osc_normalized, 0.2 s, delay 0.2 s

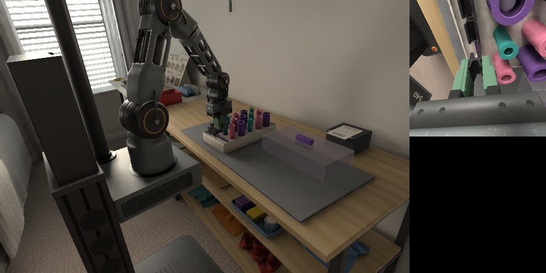R 399 64 113, 0 0 -100, 100 -5 0, 17. Base. Camera -175 -673 510, 50 75 -43, 81 -59 -8

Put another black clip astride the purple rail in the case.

[-0.001, 0.005, -0.078, 0.000, 0.000, -0.014, 0.75, 0.000, 0.000, 0.000]
